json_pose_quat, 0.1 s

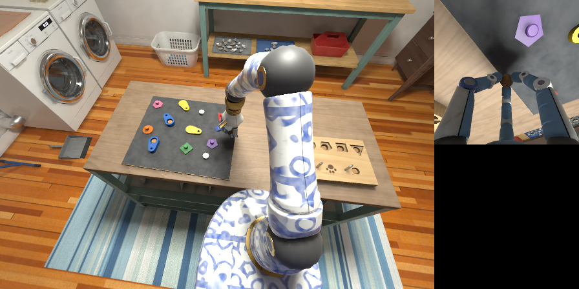R 508 156 73, 1 1 -100, 91 42 2, 19, tips 0 -18 146, 15 9 147, -15 8 146. Base. Camera 8 159 777, 52 6 -85, 12 -99 0
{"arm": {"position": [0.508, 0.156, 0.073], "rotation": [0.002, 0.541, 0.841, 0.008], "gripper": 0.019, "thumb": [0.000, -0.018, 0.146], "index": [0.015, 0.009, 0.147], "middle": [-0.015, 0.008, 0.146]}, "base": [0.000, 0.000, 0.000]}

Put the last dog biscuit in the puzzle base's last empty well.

{"arm": {"position": [0.508, 0.102, 0.073], "rotation": [0.003, 0.532, 0.847, 0.003], "gripper": 0.004, "thumb": [0.000, -0.013, 0.144], "index": [0.007, 0.005, 0.142], "middle": [-0.007, 0.004, 0.142]}}
